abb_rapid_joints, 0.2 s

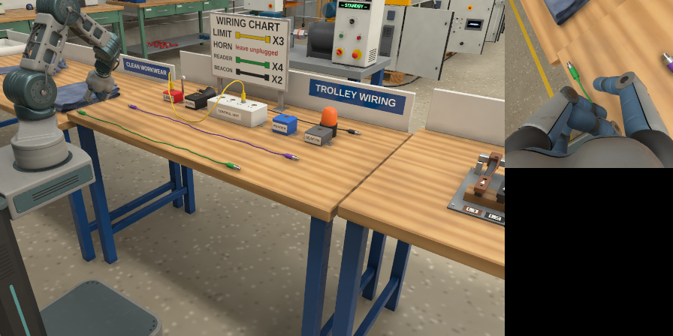R joints -59 56 27 113 -41 23 109, 519 374 936, 11 62 -78, 16 -78 -60, 0, tips 0 22 127, 22 0 158, 0 -18 95, -22 0 158. Torso joints 593. Base. Camera -477 -1098 1468, 73 50 -46, 57 -82 0
MoveAbsJ [-59.2,55.9,26.8,113.4,-41.5,22.7,108.8], vmax, fine, tool0;
g_MoveTo 0.0;
Set_thumb [0.0,22.4,127.2];
Set_index [22.5,0.0,157.7];
Set_middle [0.0,-17.9,95.3];
Set_ring [-22.0,0.0,158.0];
Set_torso [592.6];
Set_base [0.0,0.0,0.0];

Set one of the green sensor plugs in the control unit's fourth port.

MoveAbsJ [-60.2,53.9,31.7,111.0,-40.8,23.8,119.2], vmax, fine, tool0;
Set_thumb [0.0,28.5,120.3];
Set_index [22.6,0.0,157.8];
Set_middle [0.0,-23.5,97.1];
Set_ring [-22.1,0.0,157.9];
